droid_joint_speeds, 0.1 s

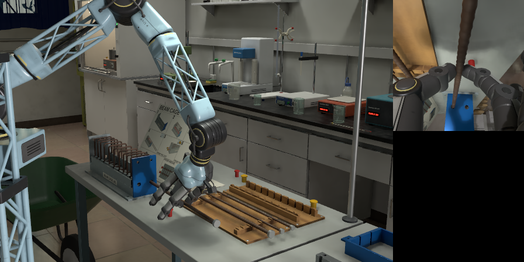R joints 63 52 -27 106 53 60 102, 221 -553 54, 35 31 -88, -68 74 -1, 4, tips 0 -14 175, 30 99 175, 0 14 178, -30 98 175. Torso joints 609. Base. Camera -1214 -828 621, 96 16 -23, 16 -99 0

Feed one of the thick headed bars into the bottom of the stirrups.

[-0.14, 0.00, 0.02, -0.03, -0.09, 0.05, 0.08, 1.00, 0.000, 0.000, 0.000, 0.000, 0.000, 0.000, 0.000, 0.000, 0.000, 0.000, 0.000, 0.000, 0.000, 0.000, 0.000, 0.00]
